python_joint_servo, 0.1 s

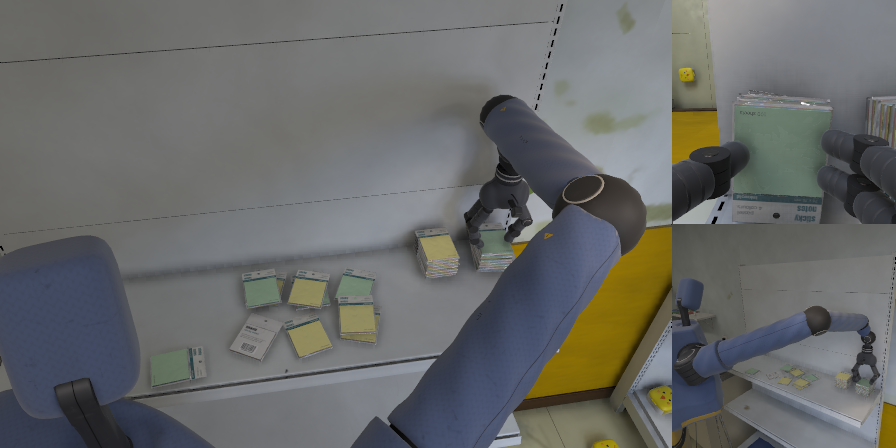R joints 114 26 -130 67 -71 31 14, 969 -320 89, 0 0 -100, -42 91 0, 52, tips 0 -38 176, 15 37 178, -15 37 178. Torso joints 878. Base. Camera -138 -337 1082, 69 27 -67, 35 -94 -1
arm.servo_j([1.993, 0.446, -2.276, 1.171, -1.238, 0.540, 0.246])
arm.gripper.move(0.052)
arm.move_thumb(0.000, -0.038, 0.176)
arm.move_index(0.015, 0.037, 0.178)
arm.move_middle(-0.015, 0.037, 0.178)
torso.move(0.878)
base.move(0.000, 0.000, 0.000)

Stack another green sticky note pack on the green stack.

arm.servo_j([2.002, 0.446, -2.274, 1.171, -1.247, 0.545, 0.242])
arm.gripper.move(0.064)
arm.move_thumb(0.000, -0.044, 0.177)
arm.move_index(0.015, 0.043, 0.178)
arm.move_middle(-0.015, 0.043, 0.178)
